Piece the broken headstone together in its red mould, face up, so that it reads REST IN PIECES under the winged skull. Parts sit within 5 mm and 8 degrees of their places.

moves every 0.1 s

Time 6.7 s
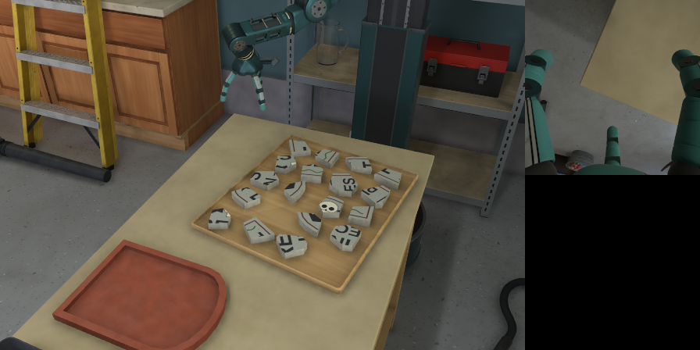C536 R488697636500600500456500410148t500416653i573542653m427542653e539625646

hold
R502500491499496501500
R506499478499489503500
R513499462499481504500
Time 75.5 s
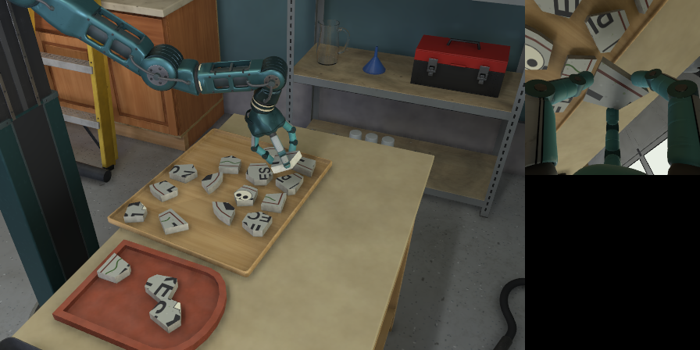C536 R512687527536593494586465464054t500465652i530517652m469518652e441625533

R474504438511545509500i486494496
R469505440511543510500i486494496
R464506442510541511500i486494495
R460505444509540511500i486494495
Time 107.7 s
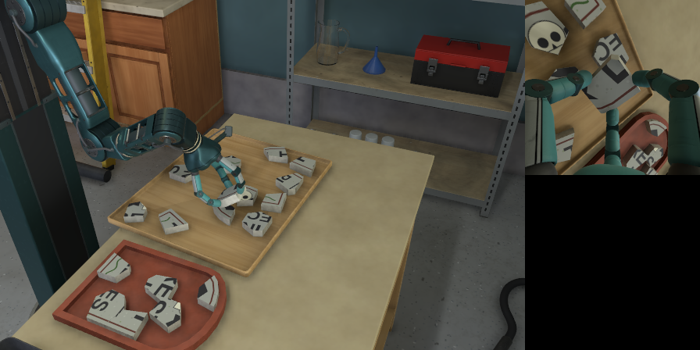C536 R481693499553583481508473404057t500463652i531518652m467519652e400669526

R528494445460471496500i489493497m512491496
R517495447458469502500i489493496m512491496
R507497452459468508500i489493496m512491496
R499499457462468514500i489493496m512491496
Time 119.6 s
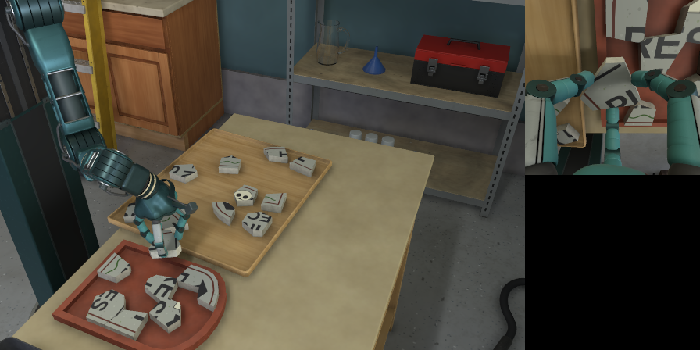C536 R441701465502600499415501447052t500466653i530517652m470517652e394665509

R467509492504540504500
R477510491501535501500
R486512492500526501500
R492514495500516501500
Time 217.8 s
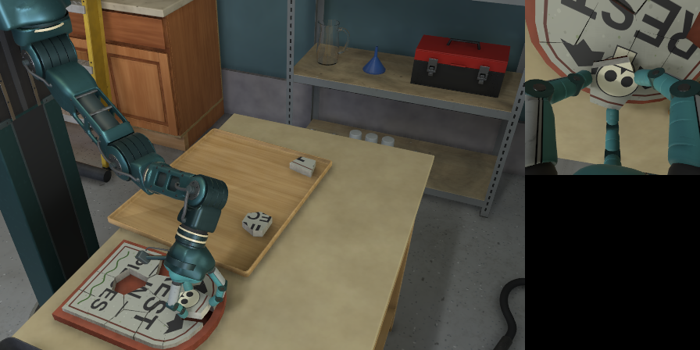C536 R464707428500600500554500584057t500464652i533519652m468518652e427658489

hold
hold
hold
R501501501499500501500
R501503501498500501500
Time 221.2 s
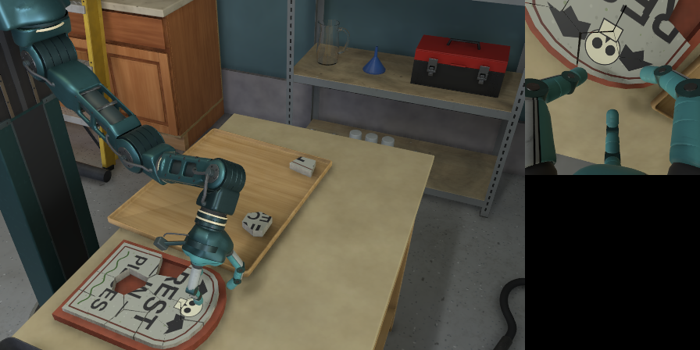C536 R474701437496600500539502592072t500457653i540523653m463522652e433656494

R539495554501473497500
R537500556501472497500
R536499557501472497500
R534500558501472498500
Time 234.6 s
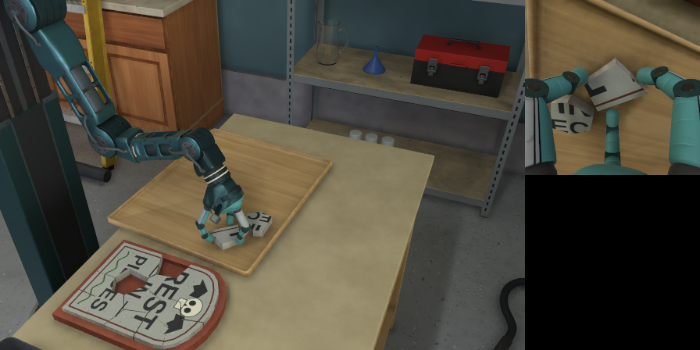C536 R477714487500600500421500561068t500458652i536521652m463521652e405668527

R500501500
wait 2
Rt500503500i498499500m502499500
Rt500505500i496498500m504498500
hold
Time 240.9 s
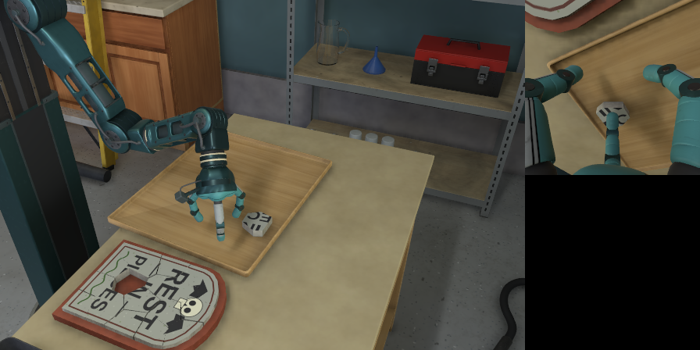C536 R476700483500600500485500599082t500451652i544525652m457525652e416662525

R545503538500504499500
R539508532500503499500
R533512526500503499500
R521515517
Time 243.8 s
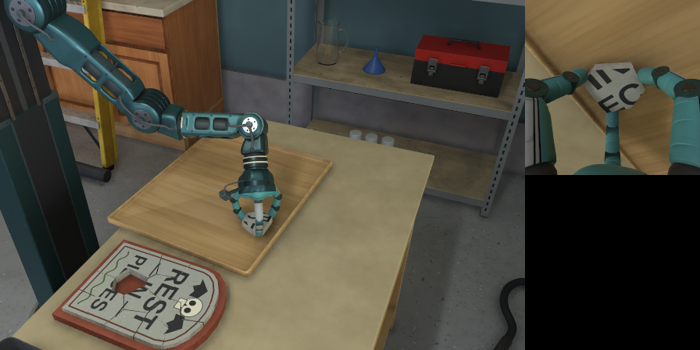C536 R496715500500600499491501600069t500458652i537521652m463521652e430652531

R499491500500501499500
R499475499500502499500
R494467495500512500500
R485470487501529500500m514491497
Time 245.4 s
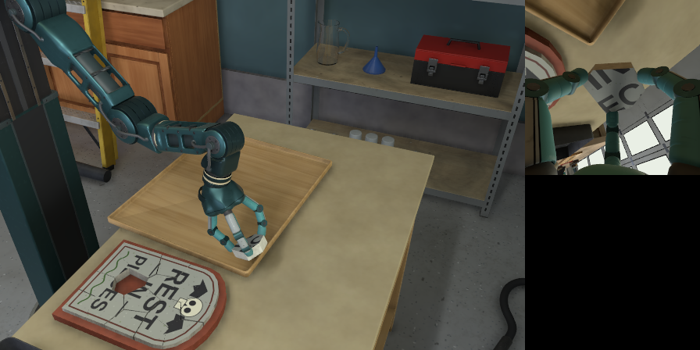C536 R490694455542586470580449467068t500458652i537521652m463521652e427644505

R486499483515545484500i488492497m513490496
R482500487517544486500i488492497m513490496
R476501491520544489500i488492497m513490496
R470503494522544491500i488492497m513490497
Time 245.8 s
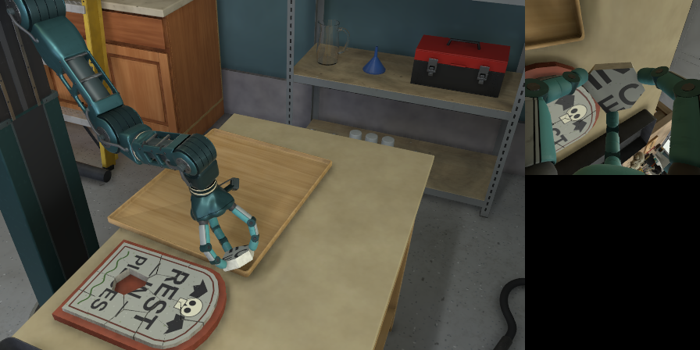C536 R483694449537586464531452418068t500458652i537521652m463521652e419647500

R464504497524544494500i488492497m513490497
R457505500525544497500i488492497m513490497
R450506502524544500500i488492497m513490496
R443507504523544502500i488492497m513490496
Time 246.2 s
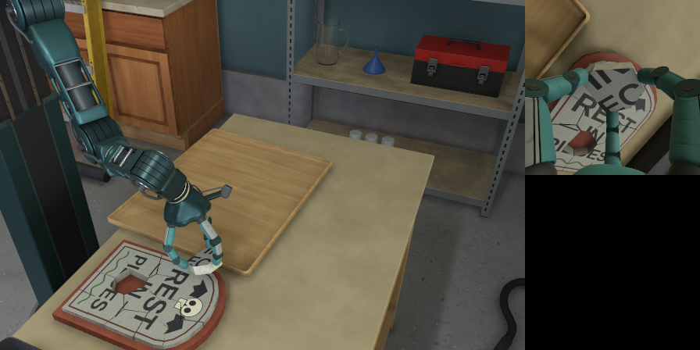C536 R465696449522594476469484406068t500458652i537521652m463521652e407653497

R437508507522544505500i488492497m513490496
R435509509520542508500i488492497m513490496
R440510508516542509500i488492497m512490496
R451509502510543507500i488492497m512490496
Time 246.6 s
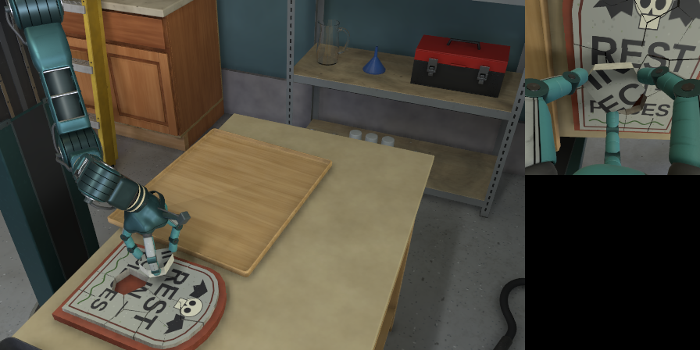C536 R438700452505600496420501440068t500458652i537521652m463521652e393661501

R464508497505542504500i488492497m512489497
R475508492502538502500i488492497m512489497
R483510492501530501500i488492497m512489497
R489514493500521500500i488492497m512489497
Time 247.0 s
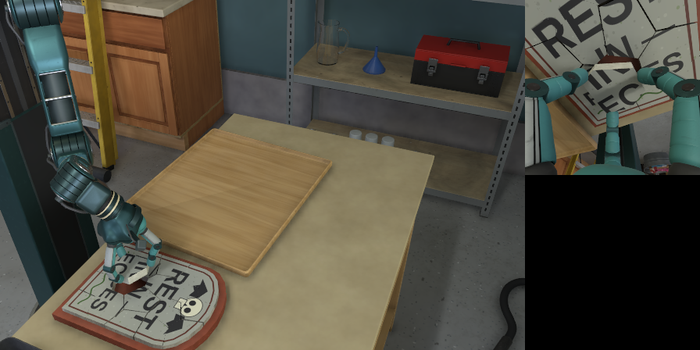C536 R426703450500600500400500490068t500458652i537521652m463521652e386666507

R494513496500512500500i488492497m512489497
Ri488492497m512489496
R500501500499501500500i488492497m512489496
Ri488492497m512489496
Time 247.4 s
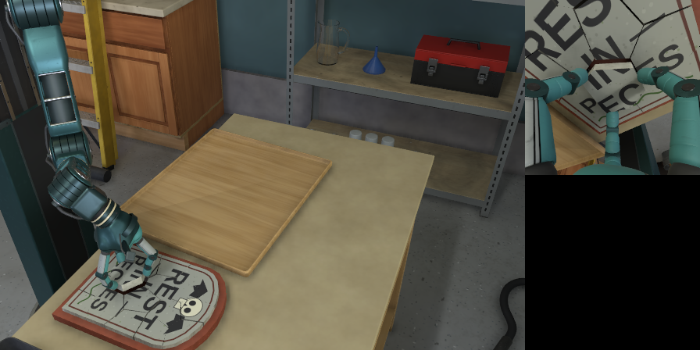C536 R425707449500600500400500501068t500458652i537521652m463521652e385667509

Ri488491497m512489497
R500500500i488491497m512489497
R501502500500499500500i488491497m512489497
R501505500i488492497m512489496
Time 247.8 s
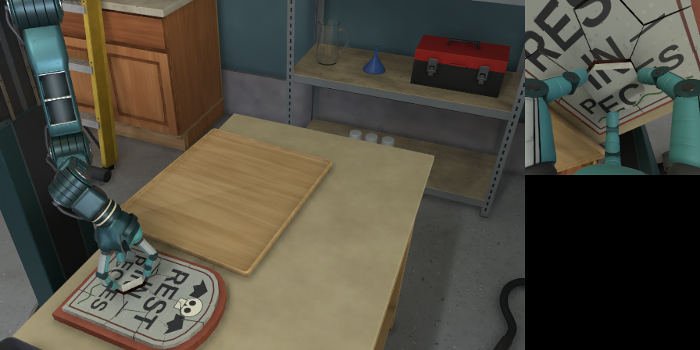C536 R425707449500600499400500501068t500458652i537521652m463521652e385667509

R501505500i489492497m512488496
R500506500i489492497m512488496
R500507500499500499500i489492497m512488496
R499507500i489492497m512488496
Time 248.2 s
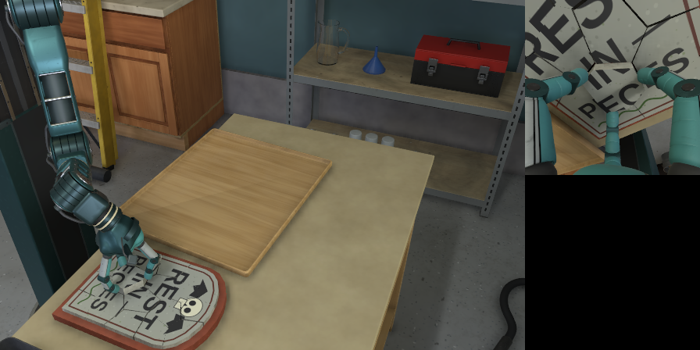C536 R425710449501600499400501501068t500458652i537521652m463521652e385668510

R499505500500500500500i489492497m512488496
R500503500i489492497m512488496
Ri489492497m512488496
Ri489492497m512488496
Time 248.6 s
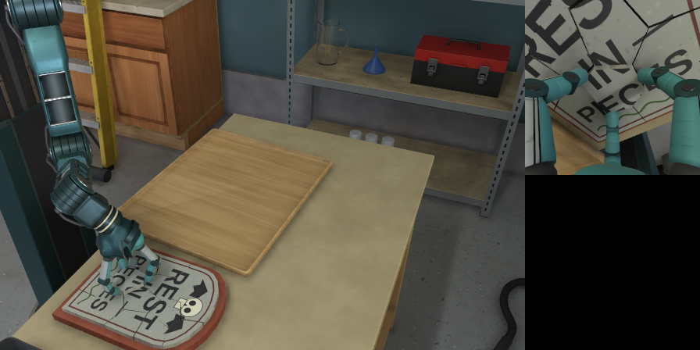C536 R425712449501600499400501501068t500458652i537521652m463521652e385668510

Ri489492498m512488497
Rt500512498i489492498m512488497
Rt500506499i494496499m506494499
Rt500499500i500500499m501500500
R500501500i501500500m499500500
Rt500499500i501501500m499501500
Rt500498500i502501500m498501500
Rt500498500i502501500m497502500
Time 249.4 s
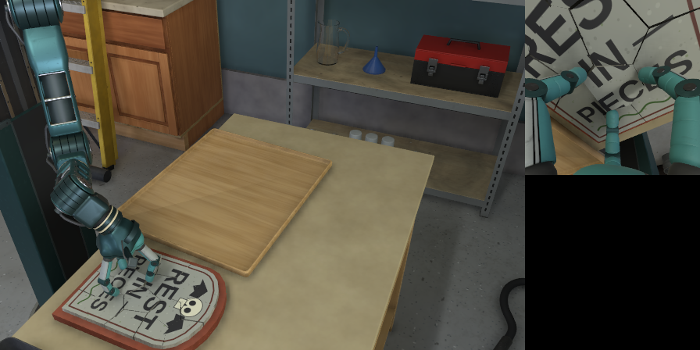C536 R425712449501600499400501501072t500456652i539522652m462522652e385668510

Rt500497500i503501500m496503500
Rm495503500
hold
Rm496502501
hold
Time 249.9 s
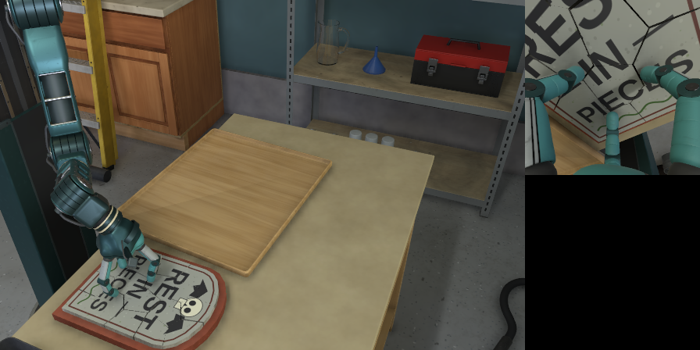C536 R425712449501600499400501501078t500453652i541524652m459524652e385668510

hold
R503486507500499500500t500494500i505503500m492504500
R508473517500498500500t500489500i510506500m486508500
R517471534500497500500t500484500i514508500m486508500
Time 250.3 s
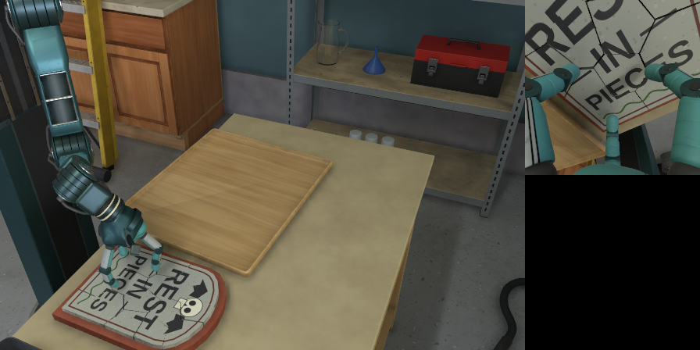C536 R427705453501600499400501499096t500445652i547527652m449529652e385668511

R524478551500495500500t500483500i515509500m487508500
R525487562501493501500t500487500i512507500m491505500
R523495567501492501500
R519500569501492500500t500497500m498501500
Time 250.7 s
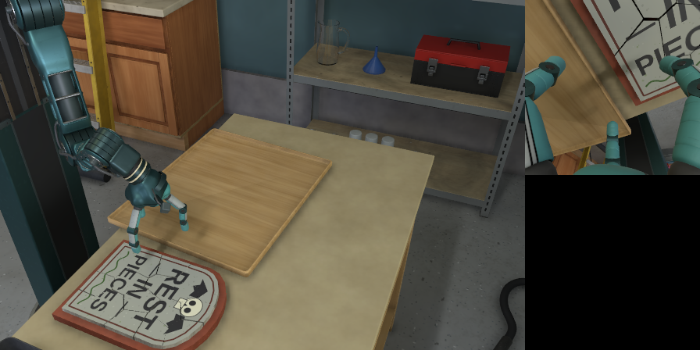C536 R437700480500600499401500489125t500430653i561535653m438536652e386672524

R515501570501491500500
R510500571501490500500
R505500571501489500500
R500501571501488500500
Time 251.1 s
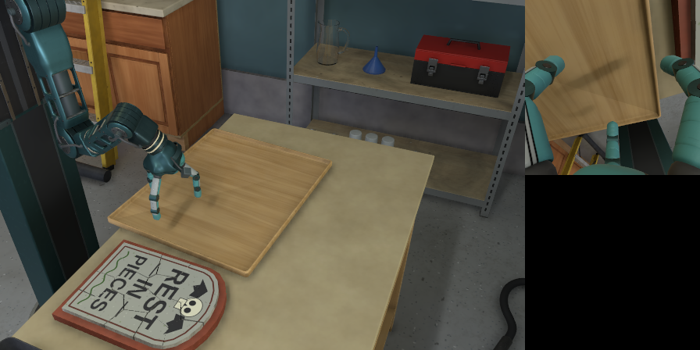C536 R441700509499600499403499474126t500429653i562536653m438536652e379675538

R495501571501487499500
R488502569501487499500
R483505565501487500500
R485513555501487500500
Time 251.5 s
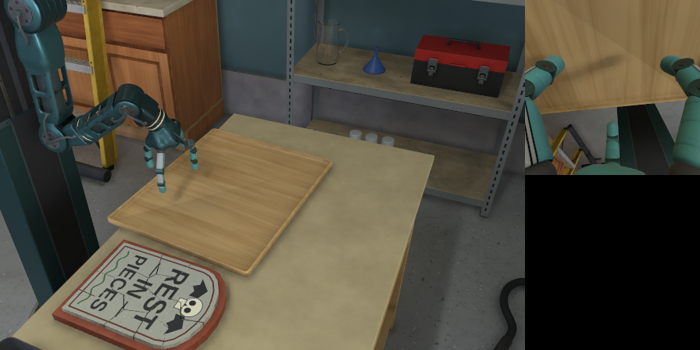C536 R435702537500600499410499457126t500429653i562536653m438536652e365675545

R491520544501488500500
R497524528501493500500
R500522514501496500500
R501514504
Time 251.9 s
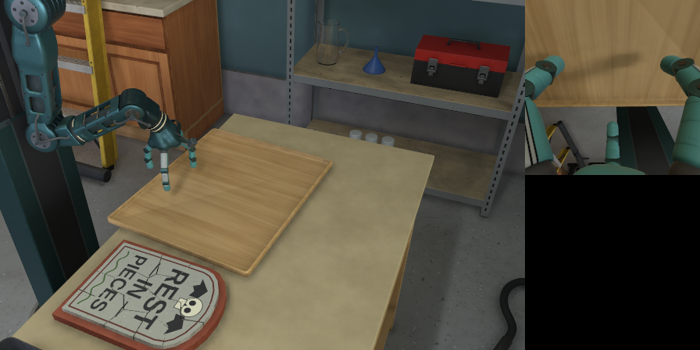C536 R434710548500600499415499448126t500429653i562536653m438536652e357674545

R500505501
hold
hold
R500505499
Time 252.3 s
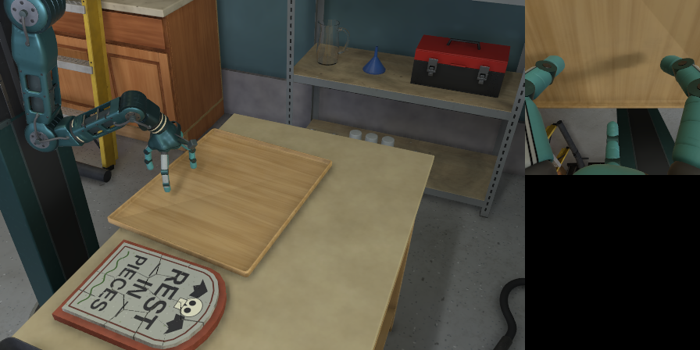C536 R434711548500600500415500448126t500429653i562536653m438536652e356674545

R500511499
R500514499
R501512500
R500509500
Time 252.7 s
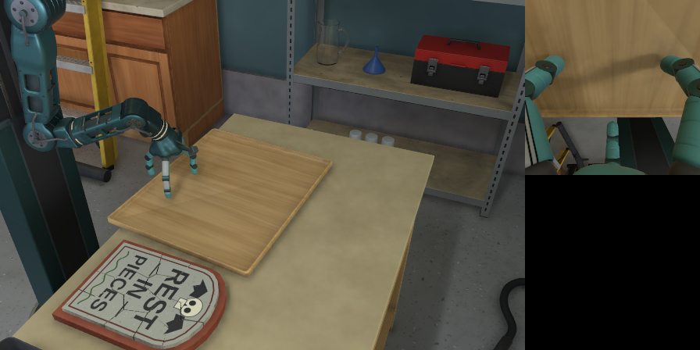C536 R434716547500600500415500448126t500429653i562536653m438536652e355674545

R500507500
R503504500
R508501499
R514500498
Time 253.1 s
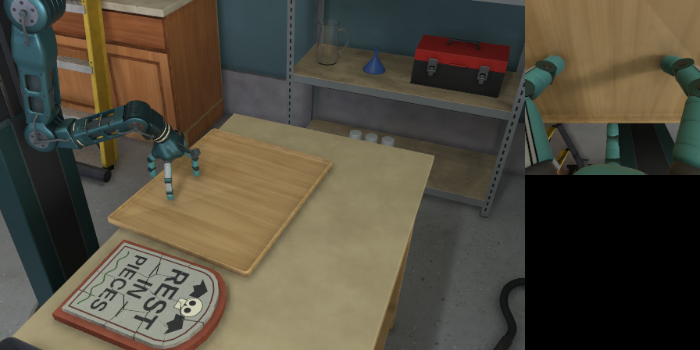C536 R436718547500600500415500448126t500429653i562536653m438536652e356674545

R520500497
R528499496
R534499495500501499500m507496502
R539499494m509495502
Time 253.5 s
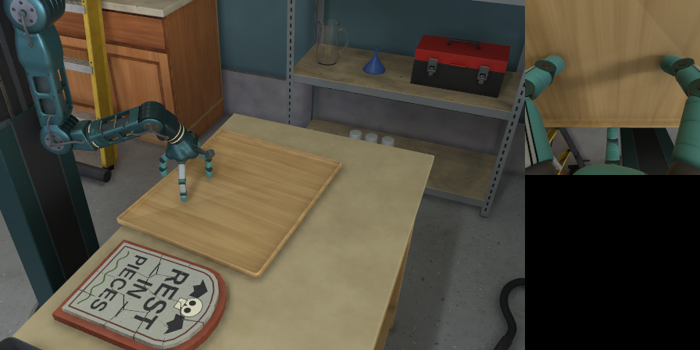C536 R447718546500600500415500448131t500429653i562536653m432540651e367675544

R542499494m510494502
R545499493m512493503
R545499493m512493503
R546499493m512493503
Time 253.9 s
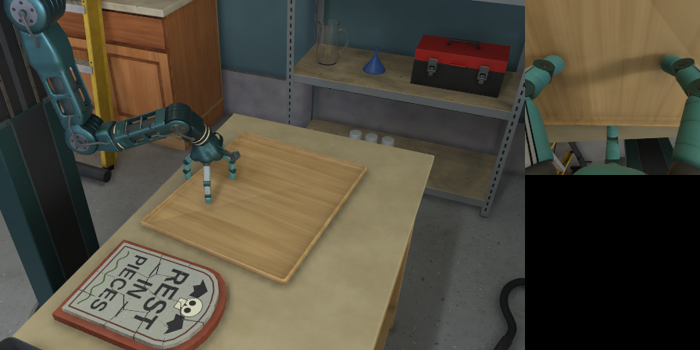C536 R464718543499600500414499448128t500429653i562536653m436537652e383675542

R546499493m511493502
R545499493
R543499494m510494501
R539499494m509495501
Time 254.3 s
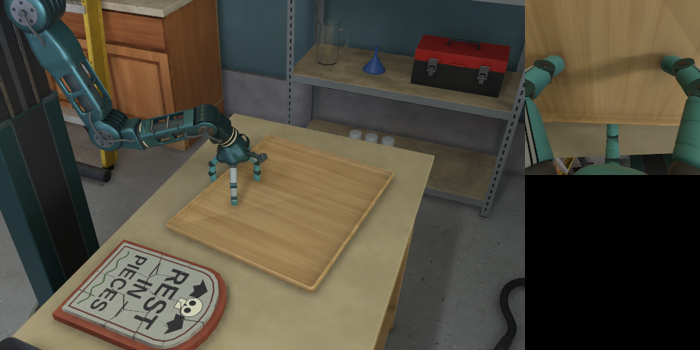C536 R482718541499600500414500448125t500429653i562536653m439535652e401671540

R535499495
R529499495
R525499496
R518500497m506497501
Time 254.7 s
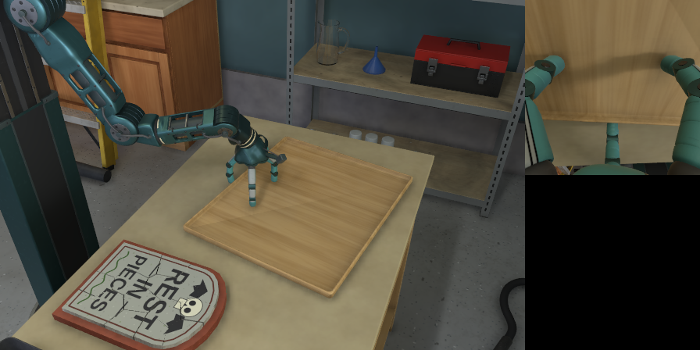C536 R493717539500600500414500448124t500429653i562536653m440534653e412666538

R512500498
Rm505497501
hold
hold
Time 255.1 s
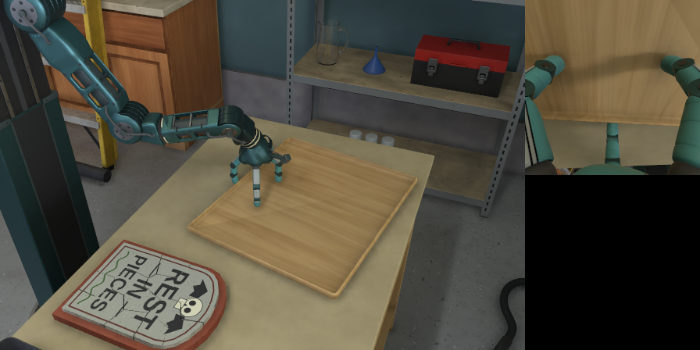C536 R495717539500600500414500448124t500429653i562536653m440535653e415664538

Rm504497501
R500500500
R498500500t500495500i504502500m499501501
R493500501t500490500i509505500m492505501
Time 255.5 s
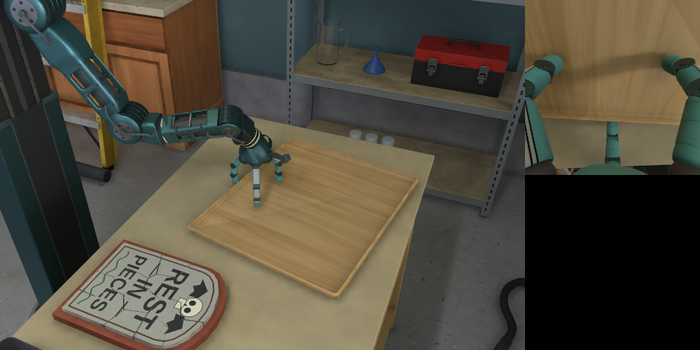C536 R495717539500600500414500448128t500426653i564537653m440535654e415664538

R491494501t500492501i510506500m487508501
R494480501t500493500m489506499
R497463500t500496500
R494451500
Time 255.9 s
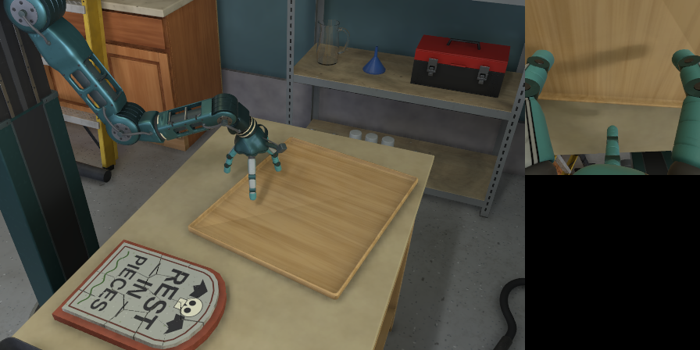C536 R492707539501600500414500448148t500416653i573542652m428542653e413665538

R486447500
R474451501
R464464501
R459482501
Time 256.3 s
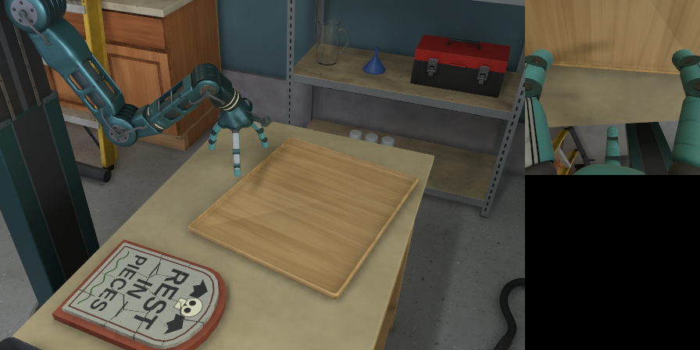C536 R481689539501600500414501448148t500416653i573542653m428542653e411666538

R462496501
R472501501
R484501500
hold
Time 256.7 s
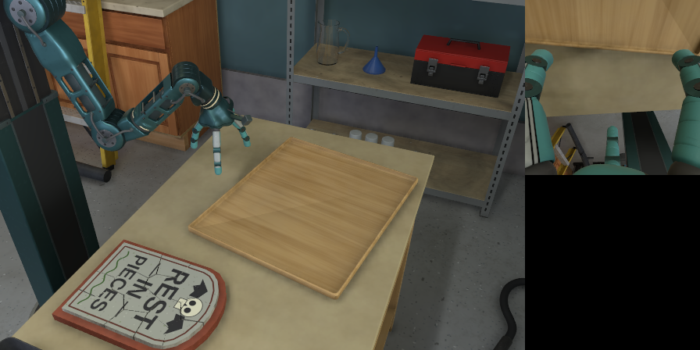C536 R471689539501600500414500448148t500416653i573542653m427542653e403670538

R499500500
hold
hold
hold
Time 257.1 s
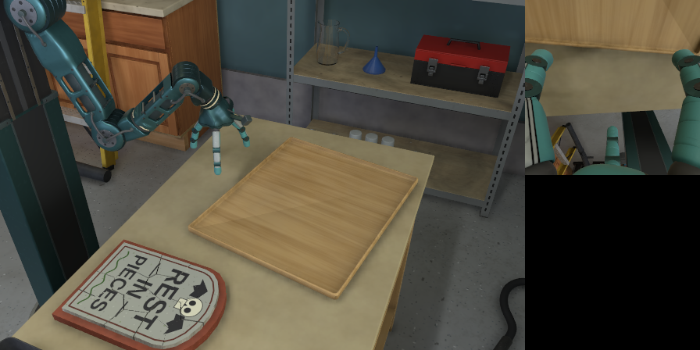C536 R471688539500600500414500448148t500416653i573542653m427542653e403670538

hold
hold
hold
hold
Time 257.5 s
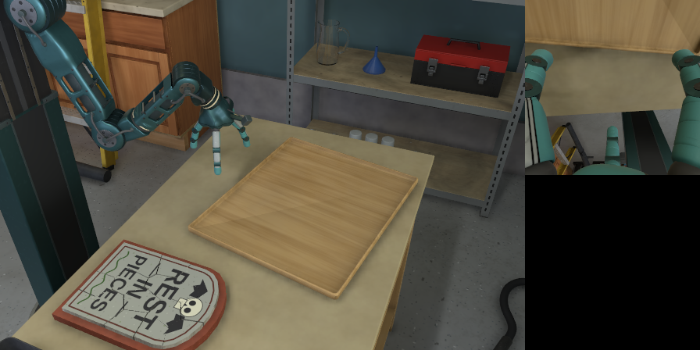C536 R471689539500600500414500448148t500416653i573542653m427542653e403670538

done
